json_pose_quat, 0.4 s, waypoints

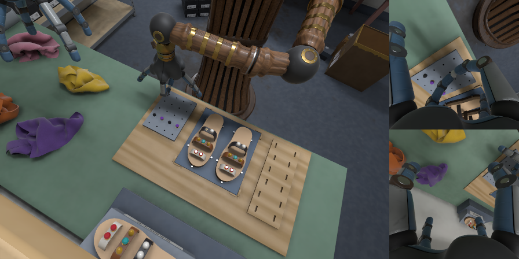R 555 -608 350, 28 1 -96, 47 87 14, 195, tips 0 -110 179, 109 0 179, 0 109 179, -109 0 179. L 460 -307 83, 0 0 -100, -99 13 0, 12, tips 0 15 163, 134 0 167, 0 -16 163, -132 0 168. Camera 945 -174 743, -42 0 -91, -13 99 6
{"right": {"position": [0.555, -0.608, 0.350], "rotation": [0.135, 0.251, 0.958, 0.040], "gripper": 0.195, "thumb": [0.000, -0.110, 0.179], "index": [0.109, 0.000, 0.179], "middle": [0.000, 0.109, 0.179], "ring": [-0.109, 0.000, 0.179]}, "left": {"position": [0.460, -0.307, 0.083], "rotation": [0.001, -0.660, 0.752, -0.002], "gripper": 0.012, "thumb": [0.000, 0.015, 0.163], "index": [0.134, 0.000, 0.167], "middle": [0.000, -0.016, 0.163], "ring": [-0.132, 0.000, 0.168]}}

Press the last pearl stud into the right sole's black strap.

{"right": {"position": [0.555, -0.607, 0.350]}, "left": {"position": [0.508, -0.259, 0.124], "rotation": [0.001, -0.659, 0.752, 0.001], "gripper": 0.000, "thumb": [0.000, 0.013, 0.161], "index": [0.130, 0.000, 0.170], "middle": [0.000, -0.013, 0.161], "ring": [-0.129, 0.000, 0.170]}}
